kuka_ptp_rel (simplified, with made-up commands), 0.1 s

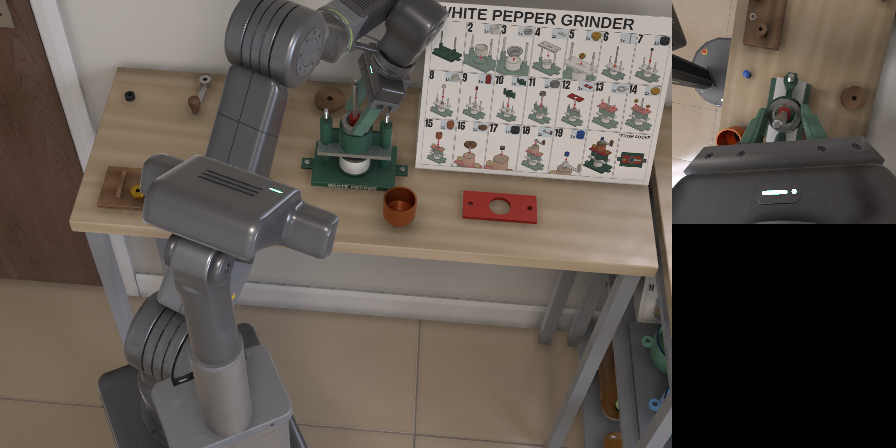R joints 53 47 63 19 86 48, 395 -421 138, 10 40 -91, 97 -25 0, 48. Torso joints 467. Base. Camera -630 86 1372, 54 -25 -80, -41 -91 1

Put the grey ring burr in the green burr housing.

PTP_REL {A1 -0.10, A2 0.09, A3 0.05, A4 0.03, A5 -0.16, A6 0.04}
GRIP(38.2)
